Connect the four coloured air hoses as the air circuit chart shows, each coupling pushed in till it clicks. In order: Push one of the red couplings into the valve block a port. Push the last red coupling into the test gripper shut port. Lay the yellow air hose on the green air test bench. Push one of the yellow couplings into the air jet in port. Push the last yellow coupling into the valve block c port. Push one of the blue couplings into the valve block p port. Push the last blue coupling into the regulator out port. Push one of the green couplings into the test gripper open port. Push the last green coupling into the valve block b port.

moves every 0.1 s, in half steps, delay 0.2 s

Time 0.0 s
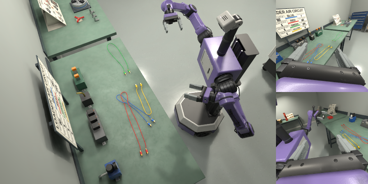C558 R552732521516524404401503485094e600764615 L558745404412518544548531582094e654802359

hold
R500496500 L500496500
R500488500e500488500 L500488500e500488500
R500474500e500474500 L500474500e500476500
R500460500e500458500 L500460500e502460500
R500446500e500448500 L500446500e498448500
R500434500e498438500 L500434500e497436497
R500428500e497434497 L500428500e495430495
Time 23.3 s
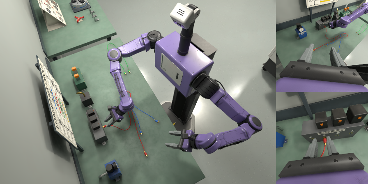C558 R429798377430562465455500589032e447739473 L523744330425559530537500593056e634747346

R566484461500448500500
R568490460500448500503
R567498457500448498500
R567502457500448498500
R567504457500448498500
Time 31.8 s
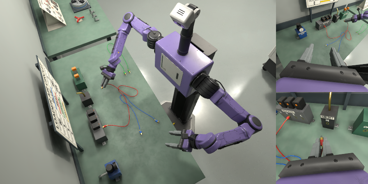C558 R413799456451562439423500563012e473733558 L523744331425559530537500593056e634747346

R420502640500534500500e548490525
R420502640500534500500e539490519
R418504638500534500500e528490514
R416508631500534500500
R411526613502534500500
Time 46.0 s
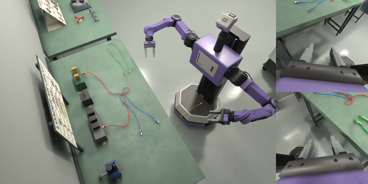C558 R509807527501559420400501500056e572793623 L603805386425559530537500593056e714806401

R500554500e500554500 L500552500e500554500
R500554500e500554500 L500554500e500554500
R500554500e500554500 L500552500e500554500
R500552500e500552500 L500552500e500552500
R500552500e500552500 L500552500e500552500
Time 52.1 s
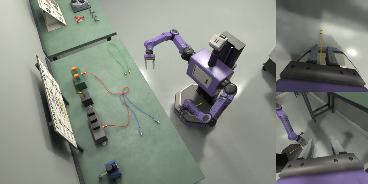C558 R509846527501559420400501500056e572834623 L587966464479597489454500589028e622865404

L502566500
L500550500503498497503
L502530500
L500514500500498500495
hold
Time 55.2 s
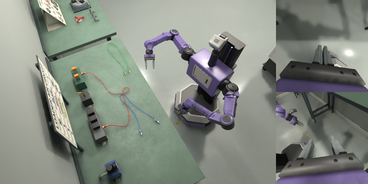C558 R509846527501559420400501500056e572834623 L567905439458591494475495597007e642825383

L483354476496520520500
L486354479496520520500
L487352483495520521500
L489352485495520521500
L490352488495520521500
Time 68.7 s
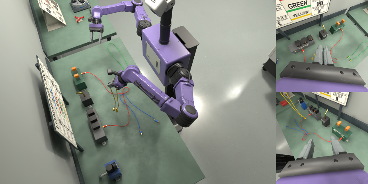C558 R407747515488560421401501516056e486734600 L442733411432571519526500596007e544708348

hold
hold
hold
hold
hold
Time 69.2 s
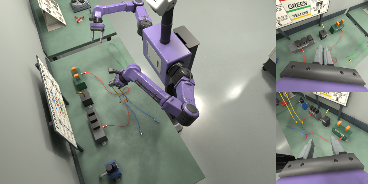C558 R409746517487559421401501516056e487734601 L443732412432571519527500596007e543708348

hold
hold
hold
B500500500
hold
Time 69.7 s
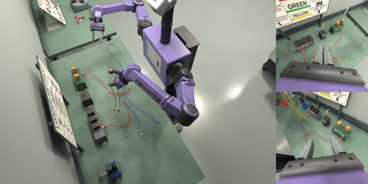C558 R410746517487559421401501516056e487734601 L443732412432571519527500596007e543708348

hold
hold
hold
hold
hold
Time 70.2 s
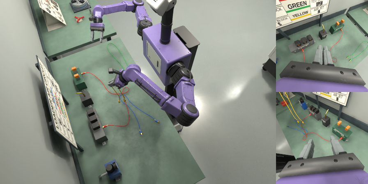C558 R410746517487559421401501516056e487734601 L443732412432571519527500596007e543708348

hold
hold
hold
hold
hold
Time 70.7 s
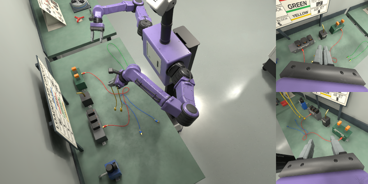C558 R410746517487559421401501516056e487734601 L443732412432571519527500596007e543708348

hold
hold
hold
hold
hold
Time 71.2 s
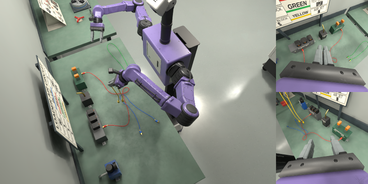C558 R410746517487559421401501516056e487734601 L443732412432571519527500596007e543708348

hold
hold
hold
hold
hold
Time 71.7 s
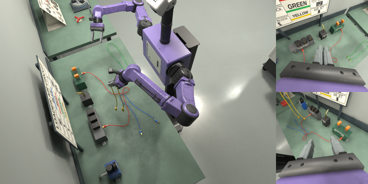C558 R409746517487559421401501516056e487734601 L443732412432571519527500596007e543708348

hold
hold
hold
hold
L488514499
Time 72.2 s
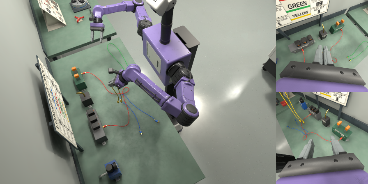C558 R409746517487559421401501516056e487734601 L443732412432571519527500596007e543708348

L472530498500502500500
L453550498
L439562497
L439574499500504500500
L447580500
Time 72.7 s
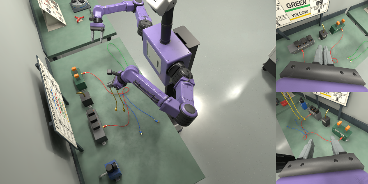C558 R410746517487559421401501516056e487734601 L440735412432571519527500596007e541709348

L477584509500504502500
L508584518500504502500
L534582530
L547580539500504500500
L546576551
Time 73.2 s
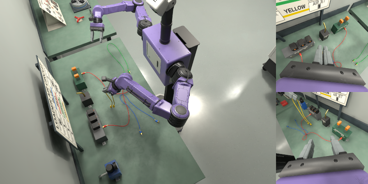C558 R409746517487559421401501517056e487734601 L432751413433571521529500596007e534713348

L540576558500504500500
L530574566500504500500
L523574571
L518572574502504500500
L516572575
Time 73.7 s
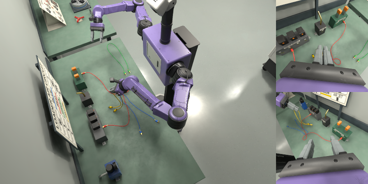C558 R410746517487559421401501516056e487734601 L440766422433571522532501595007e532717348

L516570575502504500500e431538524
L516570575500504500500
L516570575500504500500
L514570575500504500500
L514570575500504500500
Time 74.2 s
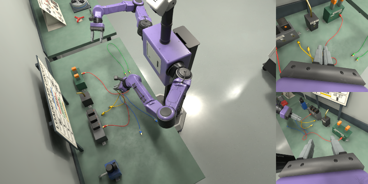C558 R410746517487559421401501517056e487734601 L443780437433571524534500594006e519722352

L514570575500504500500
L516570575500504500500
L516570575
L516570575500504500500
L517570573500504500500
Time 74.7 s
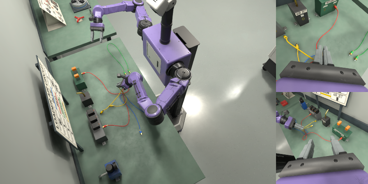C558 R409746517487559421401501517056e487734601 L445794451434571525536500593006e505730360

L517570573
L517568573502504500500
L514560565
L511550554502504500519
L509532535500502500500
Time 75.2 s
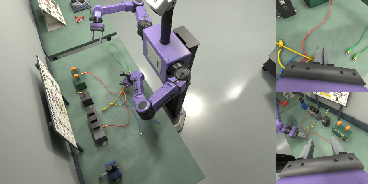C558 R409746517487559421401501517056e487734601 L448807466435571527538500592006e494741372

hold
hold
L500498500
L500484500
L500464498500500500503
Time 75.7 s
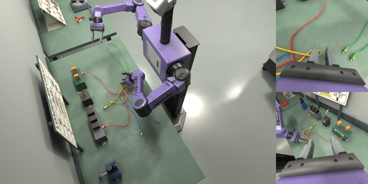C558 R409746517487559421401501516056e487734601 L450814473435571528540500592025e491746379

L507438497
L511416494500500500511
L523400489
L532390485500500500508
L538390484
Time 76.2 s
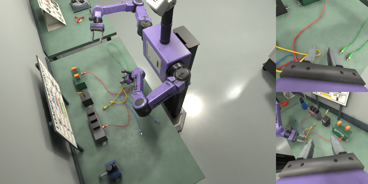C558 R409746517487559421401501516056e487734601 L450806472435571528540500592039e490741377

L538400484500500500504
L534418487
L527438490
L516462491
L507480495
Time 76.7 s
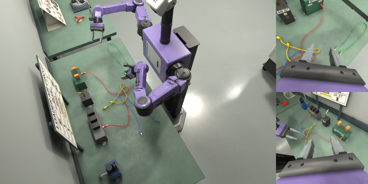C558 R410746517487559421401501516056e487734601 L457786470435570528540500592051e493729372

hold
hold
hold
hold
hold
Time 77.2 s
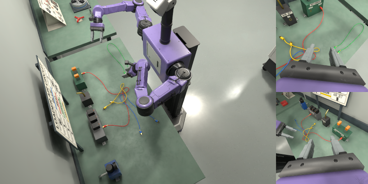C558 R409746517487559421401501516056e487734601 L459781469435571528540500592051e494726371

hold
hold
hold
hold
hold
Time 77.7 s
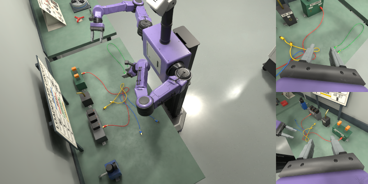C558 R410746517487559421401501516056e487734601 L459781469435571528540500592051e494726371

hold
hold
hold
hold
hold
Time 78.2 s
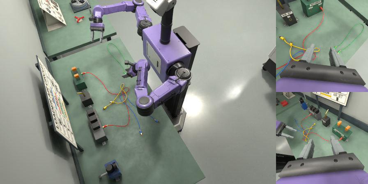C558 R409746517487559421401501516056e487734601 L459781469435571528540500592051e494726371

hold
hold
hold
hold
hold
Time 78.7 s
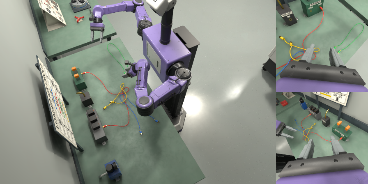C558 R409746517487559421401501516056e487734601 L459781469435571528540500592051e494726371

hold
hold
hold
hold
hold
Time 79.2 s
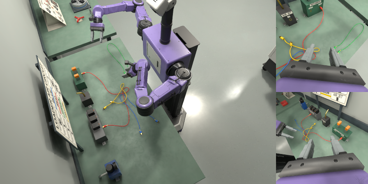C558 R409746517487559421401501516056e487734601 L459781469435571528540500592051e494726371

hold
hold
hold
hold
hold
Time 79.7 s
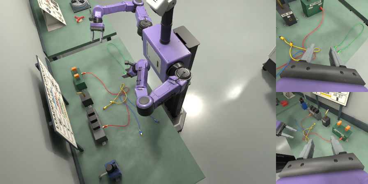C558 R409746517487559421401501516056e487734601 L459781469435571528540500592051e494726371

hold
hold
hold
hold
hold
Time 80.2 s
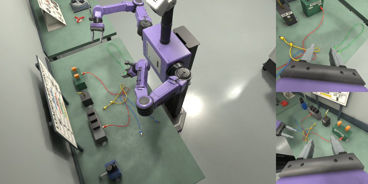C558 R409746517487559421401501516056e487734601 L459781469435571528540500592051e494726371

hold
hold
hold
hold
hold
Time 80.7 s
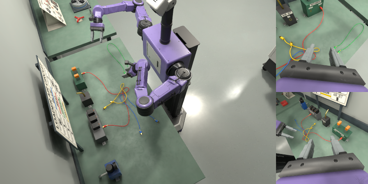C558 R409746517487559421401501516056e487734601 L459781469435571528540500592051e494726371

hold
hold
hold
hold
hold
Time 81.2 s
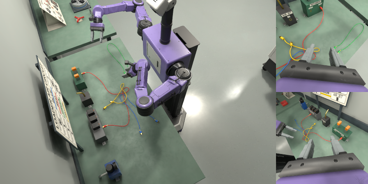C558 R409746517487559421401501516056e487734601 L459781469435571528540500592051e494726371

L489506483500490502500
L476514468500478502500
L462522449500464502500
L452526438499456504500
L450528431499452504500
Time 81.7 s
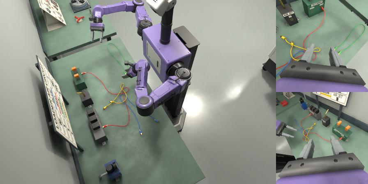C558 R410746517487559421401501516056e487734601 L458782467434570526536500593051e494726371

L448528429499450504500
L450528430499450504500
L450528430499450504500
L452530430497450503500
L452530430497450503500
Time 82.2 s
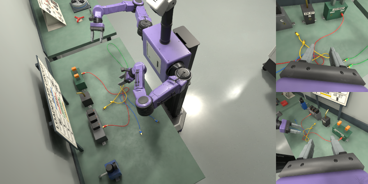C558 R409746517487559421401501516056e487734601 L448787454428569504506501600051e494727372

L452532430497450503500
L454534430499450504500
L456536433499450504500
L459542436499452504500
L460548440499452506500
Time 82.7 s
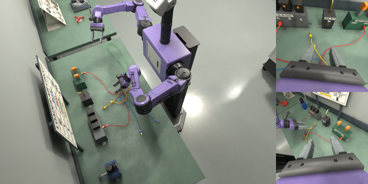C558 R409746517487559421401501517056e487734601 L438793441429567479473501596051e491728374

L463552445499452506500
L473556455499456504500
L481550467499462504500
L490536481500474502500
hold
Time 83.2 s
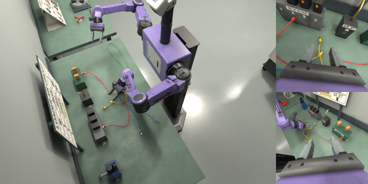C558 R409746517487559421401501517056e487734601 L431803429437565457443500582051e488733379

hold
hold
hold
L486504491500498500496
L471510481500494500487
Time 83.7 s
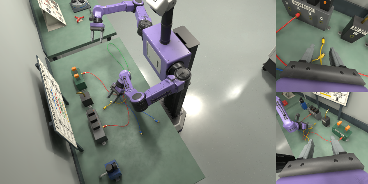C558 R410746517487559421401501516056e487734601 L430807427442564450434500575051e487736383

L452520467500490500500
L442528458500486500500
L444540459500488500500
L454548465
L471548475500496500500
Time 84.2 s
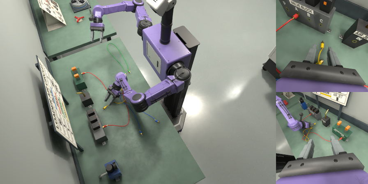C558 R410746517487559421401501517056e487734601 L423810422445564446430500572038e487739383

L483538486
L492526492
L498518498
hold
hold
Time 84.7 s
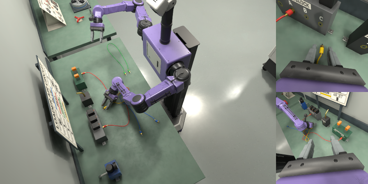C558 R409746517487559421401501517056e487734601 L417818418447564445428500570038e487745385

hold
L500500500500500500462
hold
hold
hold
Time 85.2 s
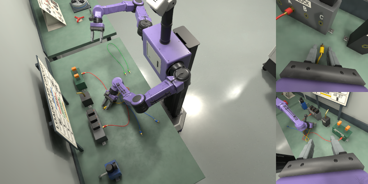C558 R410746517487559421401501516056e487734601 L417819418446564445428500570018e487746385

hold
hold
L500478500
L500454502502502500500
L496422509502510500500
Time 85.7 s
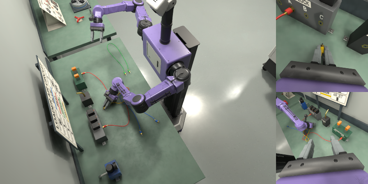C558 R410746517487559421401501516056e487734601 L417819418447564445428500570012e487746385

L493402523502520500500
L484402552500528500500
L476418581500532500500
L466454607500534500500
L457488620500534500500
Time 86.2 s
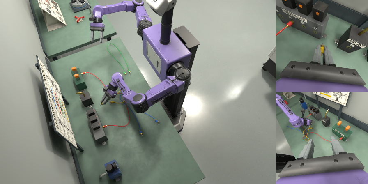C558 R410746517487559421401501516056e487734601 L416804422441565451436499577012e487738381

L447524601500532500500
L441548573500530500500
L445556535502524500500
L455550510502516500500
L472534496
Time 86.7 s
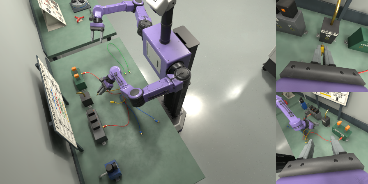C558 R409746517487559421401501517056e487734601 L407804441433565464453501588012e483739391

hold
hold
hold
hold
hold
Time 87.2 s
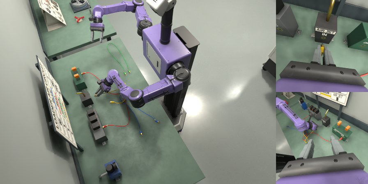C558 R409746517487559421401501516056e487734601 L402809442431565468458500591012e483745393

L487500495495502511500
L477500491490502518500
L474500490489502520500
L477500491493500513500
L481498492
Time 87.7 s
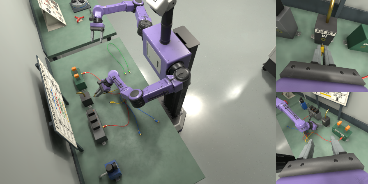C558 R410746517487559421401501516056e487734601 L400809441427560467458500591012e483745393

L482500490
L482500490
L482500490
L481498492
L478498489
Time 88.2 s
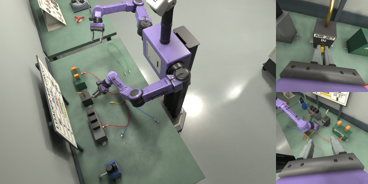C558 R410746517487559421401501516056e487734601 L396809439425557466458500591012e483746395

L474498488
L472500488
L476500489
L481498492
L487498493
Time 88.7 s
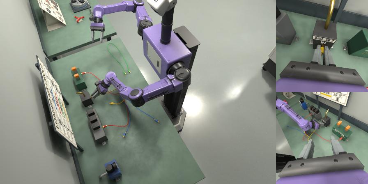C558 R410746517487559421401500516056e487734601 L395809438426558466458500591012e483746396

L497498497
L502498500
L506498501
L505498503
hold
